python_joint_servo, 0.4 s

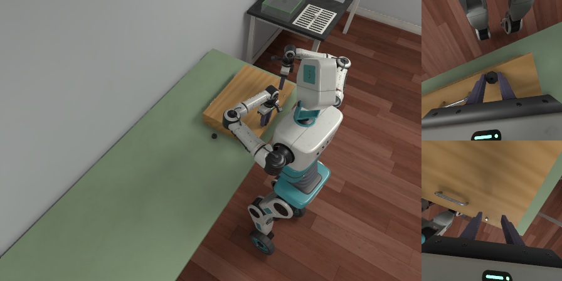R joints 94 74 -85 107 -86 99 9, 413 -387 177, 0 0 -100, 41 -91 0, 56. L joints 92 -7 -92 93 -88 88 -85, 327 -112 115, 0 1 -100, 8 100 1, 34. Torso joints 354. Base. Camera -254 994 1621, 39 -43 -81, -73 -68 0
right.servo_j([1.648, 1.289, -1.480, 1.867, -1.501, 1.723, 0.159])
right.gripper.move(0.056)
left.servo_j([1.598, -0.114, -1.611, 1.619, -1.544, 1.531, -1.491])
left.gripper.move(0.034)
torso.move(0.354)
base.move(0.000, 0.000, 0.000)

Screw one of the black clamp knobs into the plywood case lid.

left.servo_j([1.595, -0.114, -1.609, 1.622, -1.550, 1.535, -2.120])
left.gripper.move(0.028)
